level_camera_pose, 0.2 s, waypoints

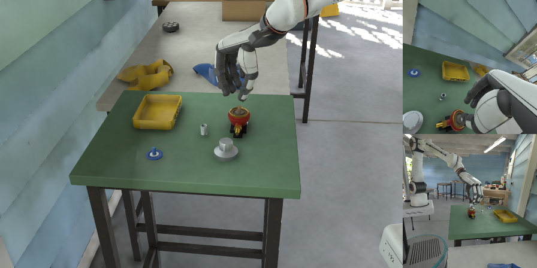R 67 487 954, -4 100 4, -70 -6 71, 24, tips 21 44 177, 30 89 178, 6 89 178, -18 89 172, -39 93 155. Camera 1458, -2 54 84, 100 4 0
R517622488496600504430494571024t500500500i500500500m500500500r500500500l500500500

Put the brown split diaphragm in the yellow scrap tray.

R520623489497600504430495572025l500501500
